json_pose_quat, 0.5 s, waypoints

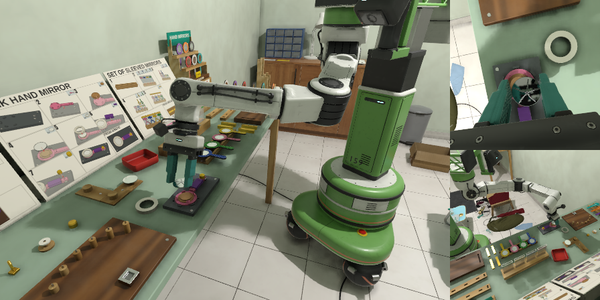R 957 -13 70, 33 20 -92, 51 -86 -1, 43. Camera 1194 529 456, -52 -72 -46, -81 59 -1
{"arm": {"position": [0.957, -0.013, 0.070], "rotation": [0.055, -0.946, -0.260, -0.188], "gripper": 0.043}}

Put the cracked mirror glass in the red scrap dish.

{"arm": {"position": [0.986, -0.217, 0.072], "rotation": [0.025, -0.974, -0.150, -0.166], "gripper": 0.039}}
